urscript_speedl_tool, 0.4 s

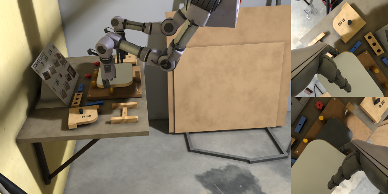R -193 714 1717, 3 62 -79, -1 79 62, 96, tips 15 -12 123, 26 105 124, 5 107 125, -11 40 66, -27 38 59. L -245 714 1490, -5 62 78, -3 -78 62, 96, tips 15 12 123, 26 -105 124, 5 -107 125, -11 -40 66, -27 -38 59. Base. Camera 876, -2 50 87, 100 5 0

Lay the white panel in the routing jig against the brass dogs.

speedl(in_tool([0.000, 0.000, 0.000, 0.00, 0.00, 0.00]), a=5) # right
rq_move(21) # right
set_thumb([0.000, 0.000, 0.000]) # right
set_index([0.000, 0.000, 0.000]) # right
set_middle([0.000, 0.000, 0.000]) # right
set_ring([0.000, 0.000, 0.000]) # right
set_little([0.000, 0.000, 0.000]) # right
speedl(in_tool([0.000, 0.000, 0.000, 0.00, 0.00, 0.00]), a=5) # left
rq_move(21) # left
set_thumb([0.000, 0.000, 0.000]) # left
set_index([0.000, -0.005, -0.003]) # left
set_middle([0.000, 0.000, 0.000]) # left
set_ring([0.000, 0.000, 0.000]) # left
set_little([0.000, 0.000, 0.000]) # left
set_base([0.137, -0.217, 0.000])
